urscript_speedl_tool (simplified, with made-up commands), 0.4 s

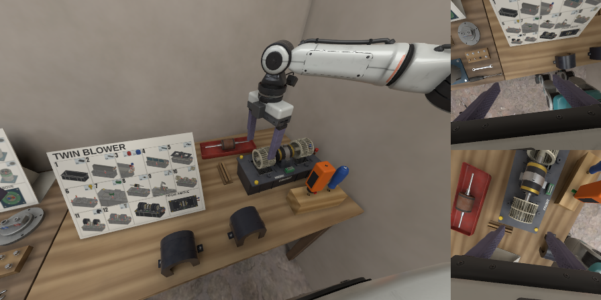R 119 329 390, 0 100 1, 48 0 -87, 100. L -375 174 88, 0 100 0, 97 0 25, 128. Base. Camera 562, 0 67 75, 100 0 0

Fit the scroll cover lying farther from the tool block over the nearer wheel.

right: speedl(in_tool([-0.178, 0.050, 0.041, 0.00, 0.00, -0.70]), a=5)
right: rq_move(48)
left: speedl(in_tool([0.000, 0.000, 0.000, 0.00, 0.00, 0.00]), a=5)
left: rq_move(0)
set_base([0.000, 0.000, 0.000])
